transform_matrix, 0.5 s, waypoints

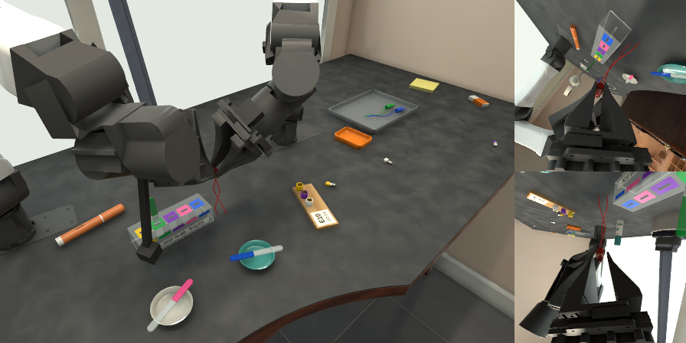R 247 -3 134, -44 76 -48, -74 -61 -29, 23. L 233 29 124, -11 -81 -58, 88 20 -44, 13. Camera 623 -146 447, -66 43 -61, 54 84 0
right matrix: 0.516 -0.735 -0.440 0.247 -0.230 -0.613 0.756 -0.003 -0.826 -0.289 -0.485 0.134; gripper: 0.023
left matrix: -0.468 0.877 -0.108 0.233 0.557 0.197 -0.807 0.029 -0.686 -0.438 -0.581 0.124; gripper: 0.013

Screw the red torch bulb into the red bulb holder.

right matrix: 0.738 -0.510 -0.443 0.246 -0.001 -0.657 0.754 0.000 -0.675 -0.556 -0.485 0.135; gripper: 0.006
left matrix: -0.468 0.877 -0.110 0.232 0.558 0.197 -0.806 0.029 -0.685 -0.439 -0.581 0.124; gripper: 0.003
